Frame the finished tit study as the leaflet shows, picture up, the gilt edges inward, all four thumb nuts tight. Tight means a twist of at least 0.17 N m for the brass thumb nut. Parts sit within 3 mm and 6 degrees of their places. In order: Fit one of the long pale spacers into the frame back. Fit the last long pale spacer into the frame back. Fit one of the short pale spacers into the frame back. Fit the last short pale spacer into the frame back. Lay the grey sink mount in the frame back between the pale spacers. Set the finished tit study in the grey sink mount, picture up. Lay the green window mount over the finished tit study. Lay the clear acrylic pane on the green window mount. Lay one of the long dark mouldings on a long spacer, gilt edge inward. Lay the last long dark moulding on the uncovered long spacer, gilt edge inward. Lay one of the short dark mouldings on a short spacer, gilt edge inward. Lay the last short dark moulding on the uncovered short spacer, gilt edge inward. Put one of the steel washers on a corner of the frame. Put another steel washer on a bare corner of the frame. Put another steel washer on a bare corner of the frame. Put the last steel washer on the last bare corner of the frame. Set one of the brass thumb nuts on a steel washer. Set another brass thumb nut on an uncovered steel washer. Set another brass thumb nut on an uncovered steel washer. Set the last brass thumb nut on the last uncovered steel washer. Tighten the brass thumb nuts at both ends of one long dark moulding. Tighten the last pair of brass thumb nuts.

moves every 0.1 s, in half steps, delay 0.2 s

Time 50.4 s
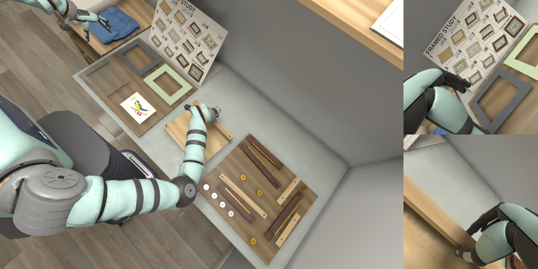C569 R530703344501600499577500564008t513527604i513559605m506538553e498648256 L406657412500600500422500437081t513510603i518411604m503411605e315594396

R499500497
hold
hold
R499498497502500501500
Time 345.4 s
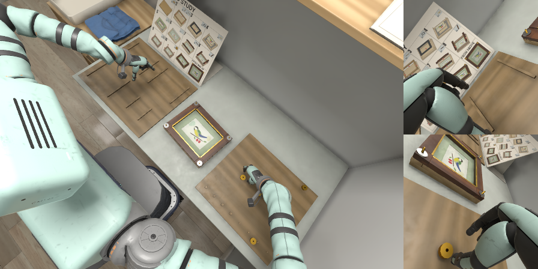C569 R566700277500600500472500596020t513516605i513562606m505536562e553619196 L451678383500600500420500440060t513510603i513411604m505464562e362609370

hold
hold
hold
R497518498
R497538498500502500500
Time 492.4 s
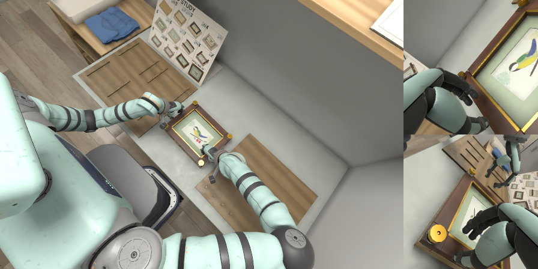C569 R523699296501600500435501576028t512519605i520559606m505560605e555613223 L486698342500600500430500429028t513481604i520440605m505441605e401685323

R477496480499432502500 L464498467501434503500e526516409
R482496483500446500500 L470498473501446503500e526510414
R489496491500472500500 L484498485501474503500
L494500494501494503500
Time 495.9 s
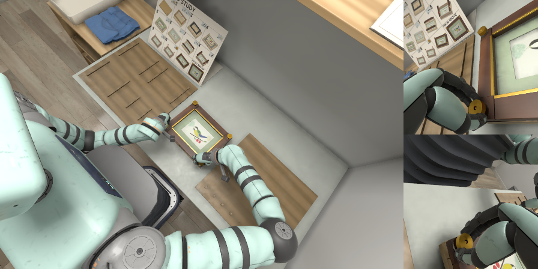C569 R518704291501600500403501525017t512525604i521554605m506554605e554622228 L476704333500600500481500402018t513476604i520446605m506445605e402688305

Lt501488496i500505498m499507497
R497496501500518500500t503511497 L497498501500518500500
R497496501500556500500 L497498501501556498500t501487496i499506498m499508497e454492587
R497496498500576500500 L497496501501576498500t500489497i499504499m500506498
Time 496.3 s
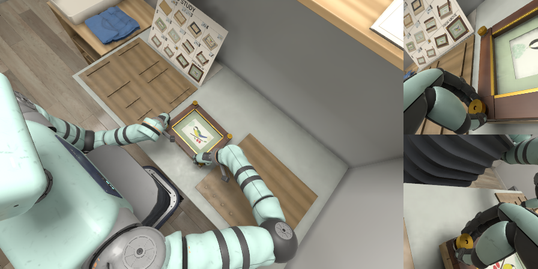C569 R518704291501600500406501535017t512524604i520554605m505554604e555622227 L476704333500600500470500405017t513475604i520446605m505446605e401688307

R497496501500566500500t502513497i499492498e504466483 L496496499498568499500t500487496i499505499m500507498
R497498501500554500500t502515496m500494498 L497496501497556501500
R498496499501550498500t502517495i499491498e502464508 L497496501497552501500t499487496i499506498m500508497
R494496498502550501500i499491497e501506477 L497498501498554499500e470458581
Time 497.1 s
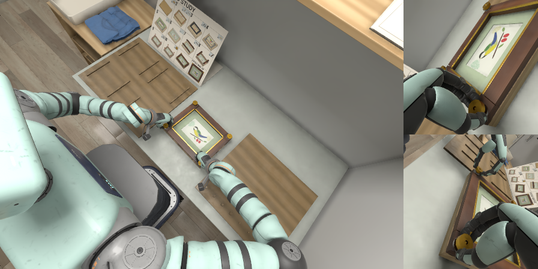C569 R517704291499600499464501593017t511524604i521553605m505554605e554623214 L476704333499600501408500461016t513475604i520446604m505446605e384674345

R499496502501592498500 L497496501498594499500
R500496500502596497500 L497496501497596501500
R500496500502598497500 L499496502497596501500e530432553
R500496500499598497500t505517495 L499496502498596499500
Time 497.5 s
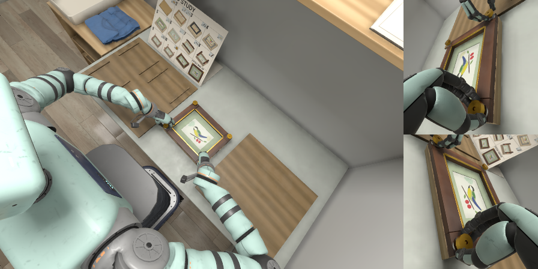C569 R517704291499600499537501593017t511524604i521553605m505554604e548641206 L476704333499600501406499535016t512475604i520447604m505445605e384657361

R499496502499596497500 L500496500498598499500e555468522
R499496502499594497500 L500496500497596501500
R499496502499596497500 L500496500497598501500
R497494505499594497500e325640543 L501496498500598500500
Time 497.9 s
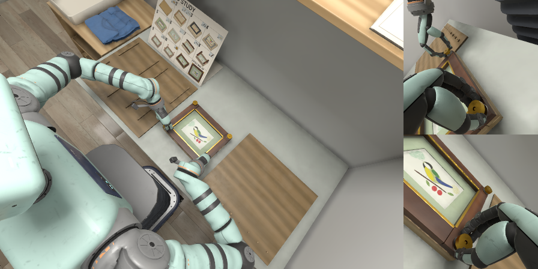C569 R517704291498600500585501553017t512524605i521553605m505553604e536663213 L476704333500600501446499584017t512475604i520447604m505446605e395650366

R497496501498576496500e310618538 L501496498500580500500
R497498493497540498500 L499496497499542502500
R497498493497512498500m500492497
L499496497500502500500t499489497i500503500m500506498
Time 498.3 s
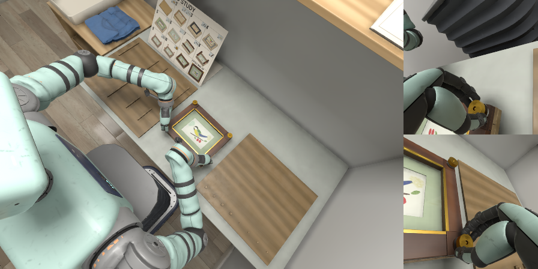C569 R517704291499600501600501503016t514526604i521554605m505555605e505684220 L476704333500600500497500600017t513476604i520447604m505446605e408647366

Lt499491498i500502500m500505499
Lt498491497m500505498
hold
hold
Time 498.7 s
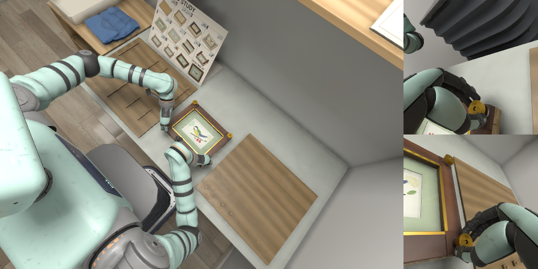C569 R517704291500600501600500502016t514526604i521554605m505555605e504685220 L476704333500600500498500600017t513476604i520446605m505446605e408647366

Rt501515495i497490497 L499496494
hold
Lt499489497
L501494496t499488497i499503499m500506498
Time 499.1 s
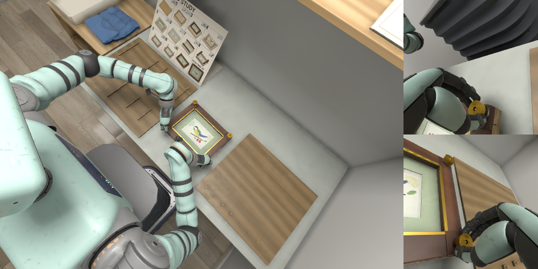C569 R517704291500600501600500502017t514526604i520554605m505555605e504685220 L476704333500600500498500600017t512476604i520447605m505446605e408647366

Lt500486496i499504499
Rt500514495 Lt500485496m500507498
Rt500512496i499492497m500493497 Lt500488497i500503499m500506498
R498498496498498499500t500504499i500497499m500497499 L499496497500498500500t500496499i500501499m500502499
R499500497498494499500t501500500i500501500m500501500e503498499 L499496497500496500500t500501500i500499500m500500499
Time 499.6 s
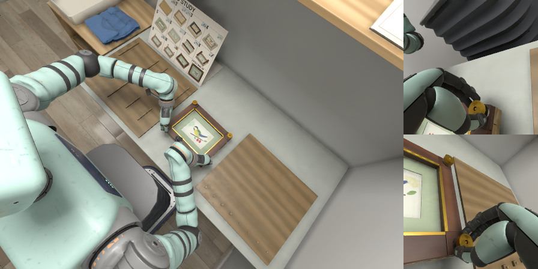C569 R517704291500600501600500502017t514526604i520554605m505555605e504685220 L476704333500600500498500600017t513476604i520447605m505446605e408647366

R499500497499488502500t500499500m500501500e512496493 L501496498500490500500t500502500m500499500
R499498497499480502500t500499500i499502500m500502500 L501498498500480500500t500502500i500498500m500498500
R500498500500452500500t500498500i500502500m500502500 L498498499500452500500t499502500i500497500m500497500
R500498500500420500500t500496500i500503500m500504500 L498498499502422501500
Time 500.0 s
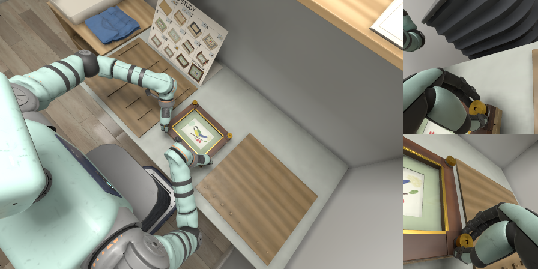C569 R517704291500600500600500508020t514524605i520556606m505557605e508684219 L476704333500600500492500600021t513478604i520445605m505444605e406648366

R501498496499404502500 L500498500503408499500m500498500
R501496496499400502500m500501500 L499496497501406498500i500499500e431516495
R499496497501398503500t499499500m500499500 L497496498499404497500t500501500i500499500
R499496497501398503500 L497498498499404497500i500499500e448532478
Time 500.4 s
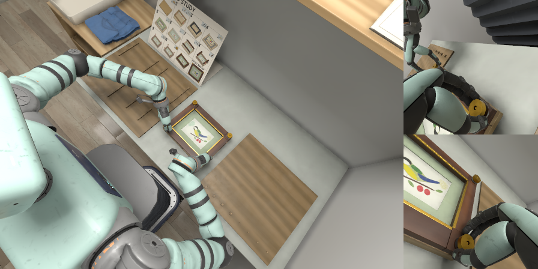C569 R518705291501600499578500562027t514520605i520559606m505560605e537661210 L476704333499600501439498579025t512480604i520443605m505442605e392650367

R499496497501400503500 L498496496499404497500
R499496497501400503500t499500500 L499498497501404498500i500499500
R498496499499400504500 L500498500501404498500
R500494500499402504500 L500496500501406498500e504582428
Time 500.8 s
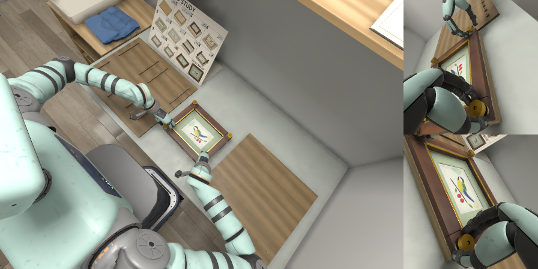C569 R517705291501600499504501600027t513520605i520560606m505559605e549639205 L476704333499600499400499510026t512480604i520442605m505441605e384659360

R502494501501412503500 L500498500503414499500
R504494501500422500500 L498498499503422499500
R503494502500424500500e505484544 L498496499503424499500
R499496502499414502500 L497496498502416501500
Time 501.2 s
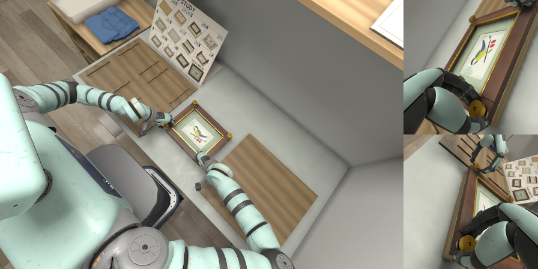C569 R518705291501600500441501581027t513520605i520560606m505559605e555621216 L476704333500600499415499448026t512480604i520441605m505441605e387675344

R496496499501404503500 L497498498503418502500
R497494501501400503500 L497498498503448502500
R496496502499408502500t500504500i500496500m500497500 L498498499503480502500t501497500i500502500m500503500
R495496504497438501500t500505500i500494500m500495500 L497498501503488499500t501495500i500504500m500505500
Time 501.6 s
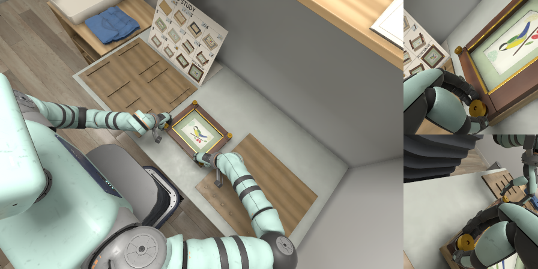C569 R518704291500600501403500525027t513520605i520560606m505559605e554627225 L476704332500600499452499412026t512480604i520441605m505441605e395686323

R496496502498468499500t500505500i500494500m500495500 L497498501501486498500m500505500
R498496499498486499500t499500500i500494500m500495500 Lt500496500i500504500m500505500
R497496498t499503499i500498499m500499499 L497496498502498501500t500501500i500504501m501500500
Rt500509497i499496498m500497498 Lt500499500i500499500m500502499
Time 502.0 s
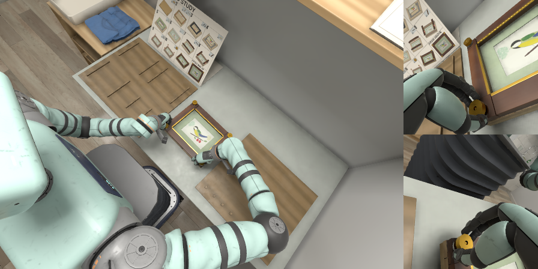C569 R518704291500600501400500494020t514522605i520554606m505555605e553628232 L476704333501600499459500409020t513478605i520444605m505445606e397687319

Rt500514496i499496498m500496498 Lt501493498i499502499m500505498
R497496501501510498500 L498498499500508500500t501488497i499505498m500507497
R499496502501544498500 L498498499500540500500e473478571
R499496502500576500500t500511497i499495499e508486448 L498496499498574499500t501489497i499505499m500507498
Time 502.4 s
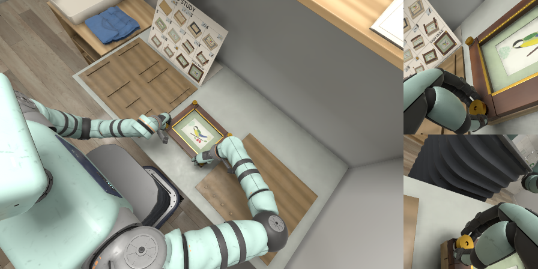C569 R518704291500600500400500494017t514523604i520553605m505554605e553628231 L476704333500600500459500409019t513477604i520445605m505446606e396686320

R499496502500590500500m500495498 L498498499498588499500t501488497i499505499
R499496502500592500500t500512497 L498498499498588499500t502487496i499506498m499509497
R500496500501584498500t500513496i499494498m499494498 L498496499497580501500t502485495i499507498
R500496500501574498500t500515496i499493498 L498496499497572501500m500509496
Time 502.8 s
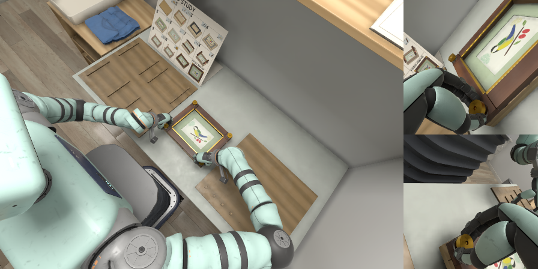C569 R518704291501600499417501556017t514524604i520553605m506554605e554624220 L476704333500600501414500449017t512476604i520445605m505446606e387674345

R498496499502572501500t501516495m499493497e497506469 L498496499498570499500
R496496499502574501500i499493498 L497496501498574499500t500486496
R496496499500578500500m500493497 L498496499498576499500
R498496499501586498500 L498496499500580500500
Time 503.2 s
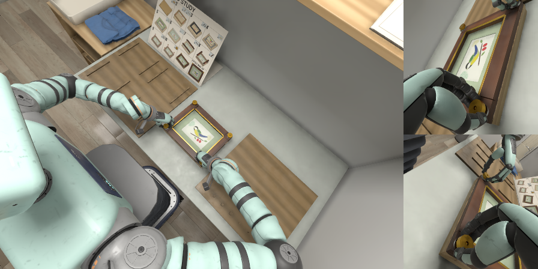C569 R518704291500600499453501588016t513524604i520552605m505554605e554625212 L476704333500600500400500495017t514475604i520445605m505446605e384660359

R500496500501592498500 L498496499500586500500
R500496500501596498500 L497496501497588501500
R498496499502596497500 L497496501497588501500e552472515
R498496499501594496500 L498496499500590500500
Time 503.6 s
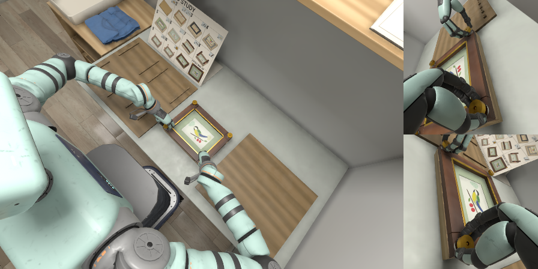C569 R518704291499600499516502599016t513524604i520552605m505554605e547643206 L476704333500600501416499554017t513475604i520445605m505446605e390647368

R498496499499594497500 L498496499500590500500
R498496499499594497500 L498496499500590500500
R498496499498594496500 L498496499500582500500
R497494501497592498500e348624548 L498496499500548500500
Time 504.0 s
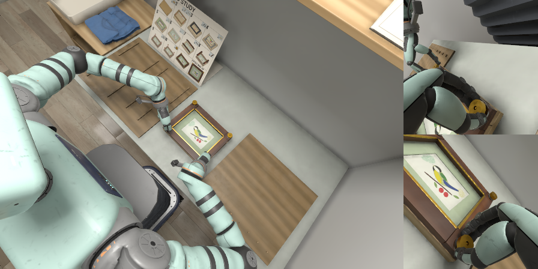C569 R518704292498600501577501564016t513524604i520552605m505554605e535664212 L476704333500600500468500595017t513475604i520445605m505446605e403645368

R498494499498584499500e311614550
R496498495497552498500 Lt499488496i499506498m500507497
L497496498500500500500t499490497i500505499m500506498
L499496497t499489497
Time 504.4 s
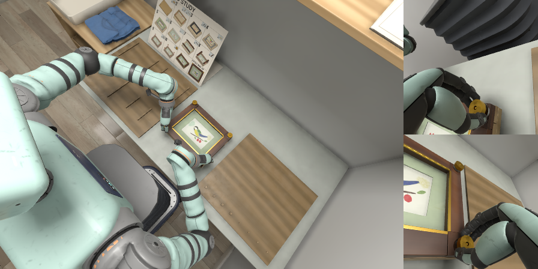C569 R518704292498600501600502503016t513524604i520552605m505554605e503685220 L476704333500600500497500600017t513475604i520445605m505446605e409645367

Rt502513496i499494498 Lt501487496m500508497
Rt501508498i499497499m500496499 Lt500490498i499504499m500506498
R498496496500498500500t500502500i500499500m500499500 L499496497502498501500t500497499i499501499m500502499
R496498495500494500500t499500500i500501500m500501500e501500496 L498496499502494501500t500501500i500499500m500499500
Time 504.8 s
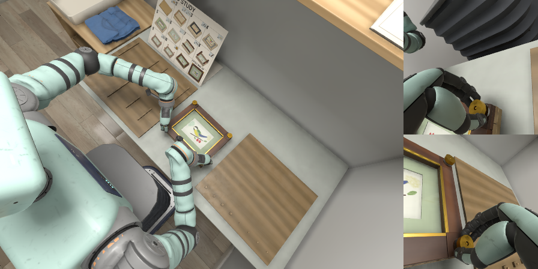C569 R518704292499600500600501502016t514524604i520552605m505554605e502686221 L476704333500600500498500600017t512476604i521445605m506446605e409645367

R498498496498488499500t499499500i500501500m500501500e509496489 L498496499500488500500t500501500i500498500m500498500
R498498496498476499500t500498500i500501500m500502500 L499496497500476500500t500502500i500498500m500498500
R498498499500444500500t499498500i500502500m500502500 L499498497500446500500t500502500i500497500m500498500
R499498497502416501500t500497500i500502500m500503500 L498500499500416500500t500503500i500498500m500497500
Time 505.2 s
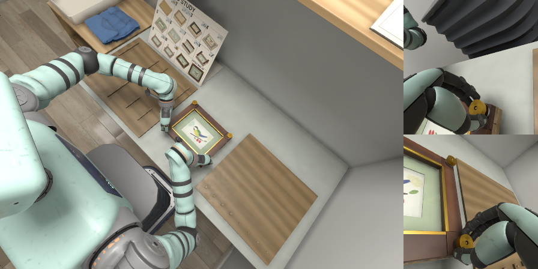C569 R518704291500600499599500512021t514522605i520555606m505556605e506684218 L476704333500600500487500599022t512478605i520443605m506444606e406645367

R501498496499404502500 L498498499500402500500
R501496496499400502500t500499500i500503500m500501500 L497496498501400498500m500498500e433508499
R498496496501400503500 L497496498499402497500
R498496496499400504500t499500500 L497496498499402497500e452540478
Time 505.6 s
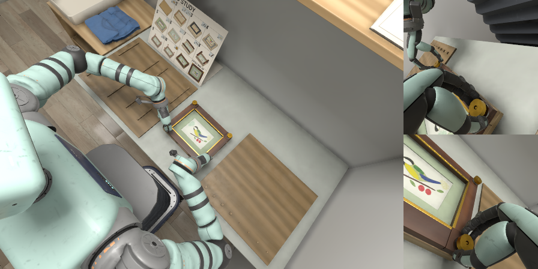C569 R518705291501600499569499572026t514520605i520557606m505559605e536662208 L476704333498600501427498568027t512480604i520441605m506441606e392646368

R499496497498400503500 L498498496499400497500
R500496500501398503500 L501498498501400498500
R498496499501398503500 L500496500501400498500
R501496498501402503500 L500496500501400498500t501500500
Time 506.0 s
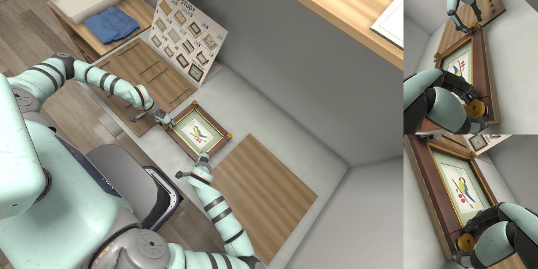C569 R517705291501600499501501600026t513520605i520559606m505559605e548640204 L476704333499600499400499501027t512481605i520441605m506440606e385657361

R503494499501410503500 L498498499503406499500
R504494501501416503500e515454553 L498498499504412501500
R502496504499414502500 L498498499504410501500
R496494502501408503500 L499498497502404501500
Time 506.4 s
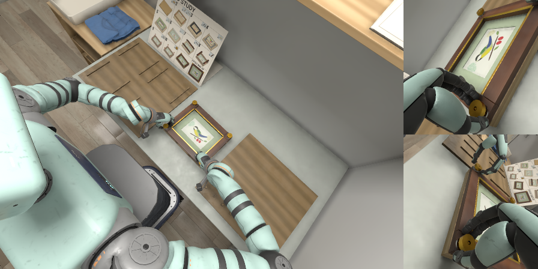C569 R518705290501600499437501578027t513520605i520559606m505559605e554625214 L476704333500600498423499436027t513481604i520441605m506440606e389675344

R494494501501430503500 L498496496502402501500
R497494501501468503500t500502500i500498500m500499500 L497496498503402502500t500499500i500501500m500502499
R497496501499486502500t500506500i500494500m500495500 L495498497503424502500t500495500i500505500m500506499e563512386
R496498499500488500500 L496500495503458502500
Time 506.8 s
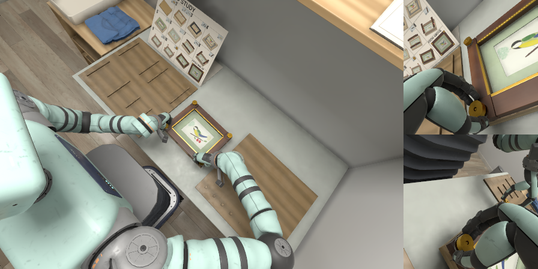C569 R518704291500600501408500540026t513520605i520559606m505559605e554628221 L476704333501600498485498401027t513480604i520442605m506441606e403687311

R496496502500490500500t500505500i500494500m500495500 L497498498503482502500t500495500i499505500m500502500
Rt500503499i499497499m500498499 L496498499502494501500t500496500i499500500m500499500
Rt500510497i499495498m500496498 Lt500497499i499503499m500502499
Rt500513496i498494498m500496498 Lt500491497i499506498m499505498
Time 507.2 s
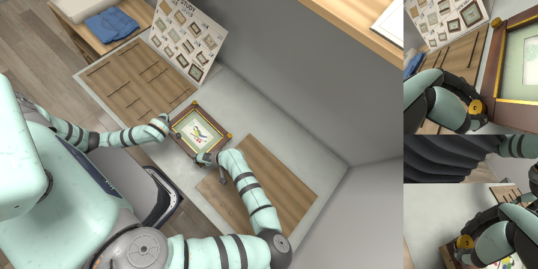C569 R518704291500600500406500534019t513523605i521554606m505555606e554628222 L476704333500600499505499400020t513477605i520444606m506443605e407687303

Ri499495498 Lt501486495i499510497m499508497
Ri499494498m500495498 Lt501485495m499508497
R497496501500510500500 L497496501500510500500e492498523
R497496501499546497500 L499496502501546498500m500507498e464496577
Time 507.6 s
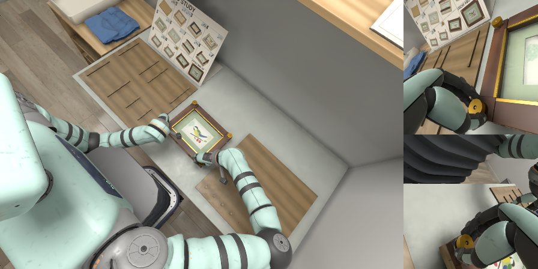C569 R518704291500600500406499535017t513524604i521554605m505555605e554628222 L476704332500600500504500400017t513474604i521445605m505445605e407687303

R500496500499576497500 L497496501501578498500
R500496500501586498500t501513496i498493498m500494498 L497496501500586500500e439468644
R497496501500584500500t501514496i498492498m500493498e497502457 L499496502497586501500
R496496499501586503500t502516495i498491497m500492497 L499496502497590501500
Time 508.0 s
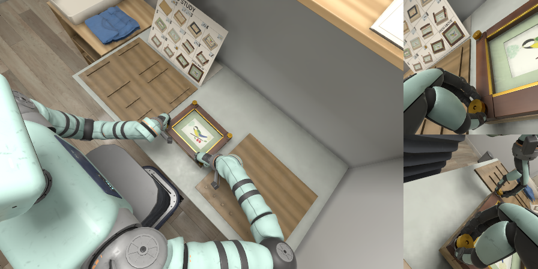C569 R518704291501600499438501578017t512525604i520554605m505555605e554624216 L476704332500600501451501413016t514475604i521446605m505446605e397684326

R498496499502590501500 L498496499498592499500
R498496499501592498500i499492498 L498496499498594499500
R498496499501592498500 L497496501497594501500
R500496500501594498500 L497494501497594501500
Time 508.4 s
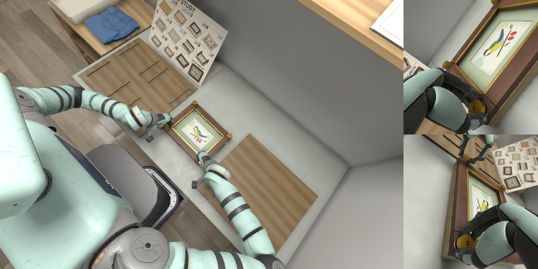C569 R518704291499600498500502600017t512525604i521553605m505555605e550636205 L476704332500600501407500464016t513475604i521446605m505446605e387668352

R500496500502594497500 L498494499498594499500
R498496499502592497500 L500496500498594499500
R498496499499592497500 L499496502498592499500
R498496499498592499500 L499494502498592499500
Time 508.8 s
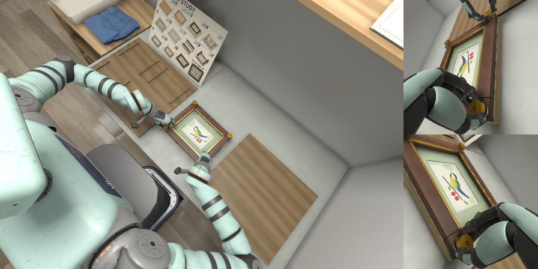C569 R518704291499600500564500577017t512525604i521553606m505555605e540655206 L476704332499600501406499533016t513475604i521446605m505446605e387649366

R498496499498592499500 L499494502498592499500e551462517
R497496501499592497500 L500496500497592501500t499486496
R497494501498584496500e322600560 L500496500499594502500
R497496498497552498500 L500494500500594500500
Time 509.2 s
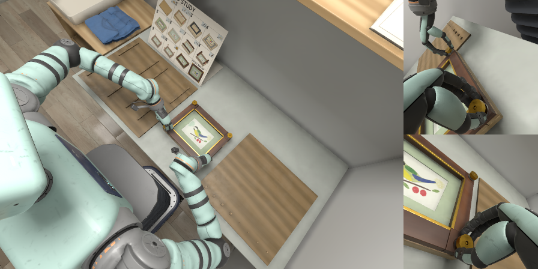C569 R518704291498600501597501526017t512524604i521553605m505554605e517679215 L476704333499600500441499581016t513474604i521446605m505445605e397640371

R496498495497518498500 L501494498498588499500
Rt503514496i498494498m500494498 L502496497500556500500
R499496497498500499500t503512497i498495498m500495498
hold
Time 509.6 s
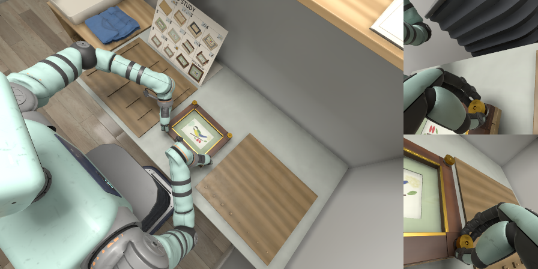C569 R518704291500600500600500503017t513524604i521553606m505555605e501686220 L476704333500600500497500600016t512474604i521446605m505445605e410640369

L499494497500500500500
Ri499493498
hold
hold
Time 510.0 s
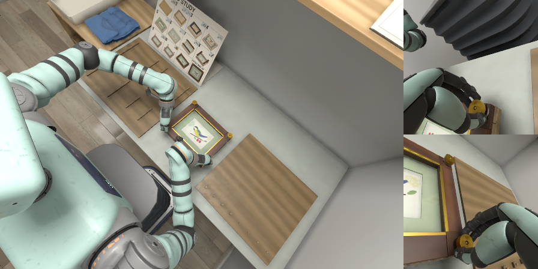C569 R518704291500600500600500503017t513525605i521554605m505555605e501686221 L476704333500600500497500600016t513475604i521446605m505445605e410640369

R499496497
R501494496
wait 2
Rt501513496m500494498
Rt501515495i498492497m500493497
Rt500508498i499496499m500497499 Lt500493498i499504499m500503499
R501496496500498500500t500499500i500500501m500501500 L499498497500498500500t500501500i500501500m500501500
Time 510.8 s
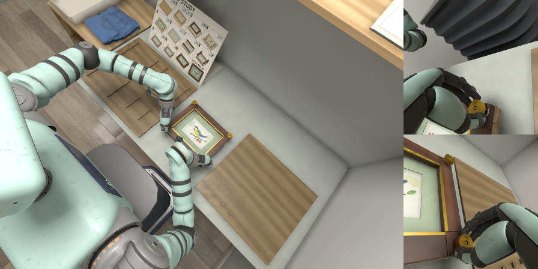C569 R518704291500600500600500503017t514525604i521554605m505555605e501686220 L476704333500600500497500600016t513475604i521446605m505445605e410640369

R501498496500492500500i500501500e507498493 L501498496500492500500i500499500m500499500
R499496497500486500500t500499500i500501500m500502500e515496488 L499496497500486500500t500501500i500498500m500498500
R499496497502466501500t500498500i500502499m500503500 L499496497500466500500t500501500i500498500m500497500
R500496500502432501500t500497500i500503500m500503500 L499498497500434500500t500502500i500497500m500497500
